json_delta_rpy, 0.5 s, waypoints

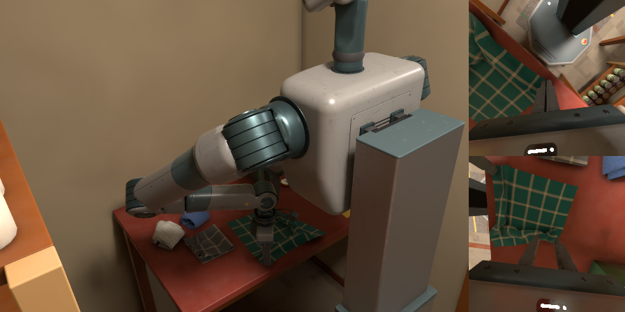R 447 -89 90, -2 0 -100, 100 -2 -2, 40. L 264 79 15, 0 0 -100, -76 65 0, 1. Base. Camera -520 660 980, 73 -46 -50, -56 -82 -7

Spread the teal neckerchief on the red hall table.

{"right": {"position": {"x": 24.2, "y": 16.1, "z": -10.3}, "rotation": {"roll": 0.1, "pitch": -1.1, "yaw": 0.5}}, "left": {"position": {"x": 0.0, "y": 0.0, "z": 0.1}, "grip": 0.00}}
